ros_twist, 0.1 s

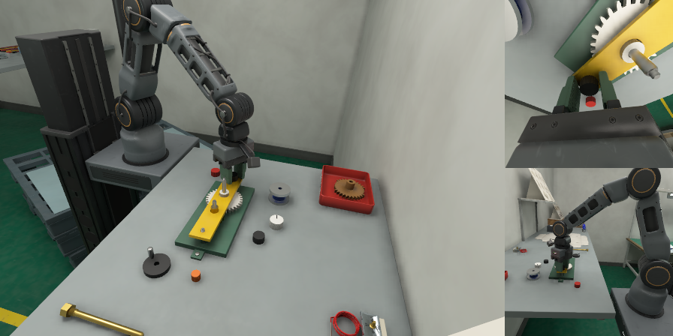R 430 -141 59, -1 0 -100, -56 -83 1, 34. Base. Camera 621 -750 482, -19 83 -53, 97 25 5

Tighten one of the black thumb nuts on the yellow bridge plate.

twist: {linear: {x: 0.000, y: 0.000, z: 0.000}, angular: {x: 0.00, y: 0.00, z: 0.00}}
gripper: {position: 0.000}
cmd_vel: {linear: {x: 0.000, y: 0.000}, angular: {z: 0.00}}
